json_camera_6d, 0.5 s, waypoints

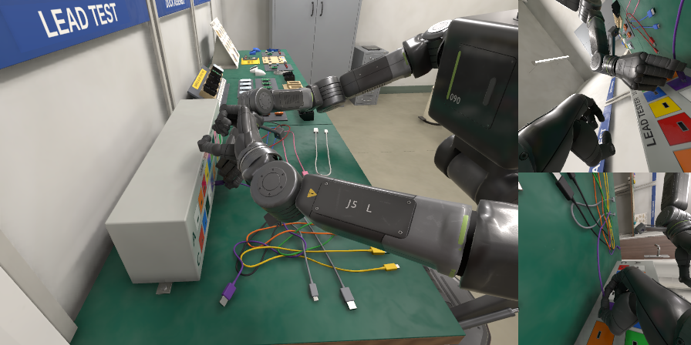R -89 29 671, -61 74 30, 26 54 -80, 0, tips 17 42 106, 19 53 107, 7 46 62, -10 44 56, -22 42 51. L -100 -79 514, -91 -23 35, -41 69 -60, 9, tips 18 -30 107, 18 -64 108, 6 -44 74, -10 -41 66, -21 -39 59. Base. Camera 431, -2 -83 -56
{"right": {"position": [-0.089, 0.029, 0.671], "rotation": [0.751, 0.408, 0.519, 0.260, 0.539, -0.801], "gripper": 0.000, "thumb": [0.017, 0.042, 0.106], "index": [0.019, 0.053, 0.107], "middle": [0.007, 0.046, 0.062], "ring": [-0.010, 0.044, 0.056], "little": [-0.022, 0.042, 0.051]}, "left": {"position": [-0.100, -0.079, 0.514], "rotation": [0.099, 0.687, 0.720, -0.409, 0.687, -0.600], "gripper": 0.009, "thumb": [0.018, -0.030, 0.107], "index": [0.018, -0.064, 0.108], "middle": [0.006, -0.044, 0.074], "ring": [-0.010, -0.041, 0.066], "little": [-0.021, -0.039, 0.059]}, "base": [0.000, 0.000, 0.000]}

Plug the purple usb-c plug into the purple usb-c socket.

{"right": {"position": [-0.101, 0.026, 0.672], "rotation": [0.748, 0.412, 0.520, 0.260, 0.539, -0.801], "gripper": 0.000, "thumb": [0.023, 0.070, 0.081], "index": [0.026, 0.025, 0.082], "middle": [0.007, 0.046, 0.062], "ring": [-0.010, 0.044, 0.055], "little": [-0.022, 0.042, 0.051]}, "left": {"position": [-0.100, -0.079, 0.514], "rotation": [0.100, 0.686, 0.720, -0.408, 0.688, -0.599], "gripper": 0.009, "thumb": [0.018, -0.030, 0.106], "index": [0.018, -0.063, 0.107], "middle": [0.006, -0.044, 0.074], "ring": [-0.010, -0.041, 0.065], "little": [-0.021, -0.039, 0.059]}, "base": [0.000, 0.000, 0.000]}
